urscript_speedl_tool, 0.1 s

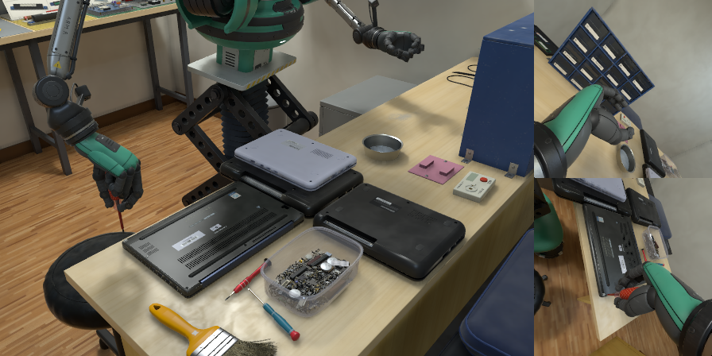R -282 478 727, -16 98 -11, 99 16 1, 9, tips 16 33 124, 24 59 125, 5 56 125, -10 43 56, -22 42 51. L 365 377 1314, -19 2 -98, -98 3 20, 42, tips 15 -18 124, 23 -75 126, 6 -75 125, -10 -40 66, -21 -39 60. Base. Camera 584, -1 51 86, 100 2 0

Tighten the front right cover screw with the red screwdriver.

speedl(in_tool([0.003, 0.005, -0.001, -0.18, -0.37, -1.94]), a=5) # right
rq_move(253) # right
set_thumb([0.000, 0.000, 0.000]) # right
set_index([0.000, 0.000, 0.000]) # right
set_middle([0.000, 0.000, 0.000]) # right
set_ring([0.000, 0.000, 0.000]) # right
set_little([0.000, 0.000, 0.000]) # right
speedl(in_tool([0.000, 0.000, 0.000, 0.00, 0.00, 0.00]), a=5) # left
rq_move(143) # left
set_thumb([0.000, 0.000, 0.000]) # left
set_index([0.000, 0.000, 0.000]) # left
set_middle([0.000, 0.000, 0.000]) # left
set_ring([0.000, 0.000, 0.000]) # left
set_little([0.000, 0.000, 0.000]) # left
set_base([0.000, 0.000, 0.00])
